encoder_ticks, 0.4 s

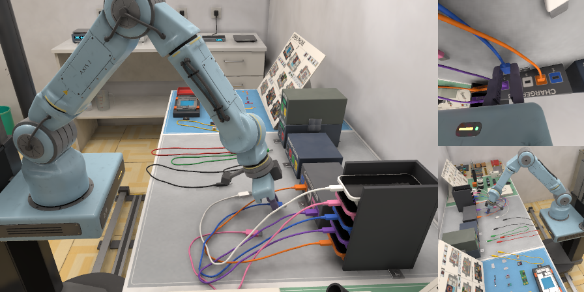R joints 12 37 -2 108 15 12 -25, 620 -129 32, 42 -7 -91, 15 99 0, 14. Torso joints 489. Base. Camera 461 -761 532, 4 87 -48, 100 -4 0
2185,2474,2023,3273,2215,2186,1768,14,489,0,0,2048

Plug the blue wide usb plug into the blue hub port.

2101,2446,2001,3222,2166,2280,1766,0,489,0,0,2048
